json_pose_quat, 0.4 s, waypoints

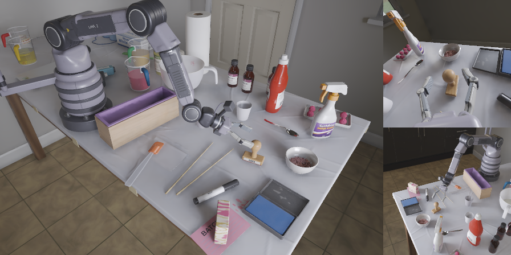R 541 361 101, 58 69 -43, 77 -64 0, 64. Camera 983 -146 633, -66 44 -61, 55 83 0
{"arm": {"position": [0.541, 0.361, 0.101], "rotation": [0.228, -0.767, -0.358, -0.482], "gripper": 0.064}}

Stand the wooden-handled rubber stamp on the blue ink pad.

{"arm": {"position": [0.559, 0.382, 0.065], "rotation": [0.228, -0.764, -0.358, -0.485]}}
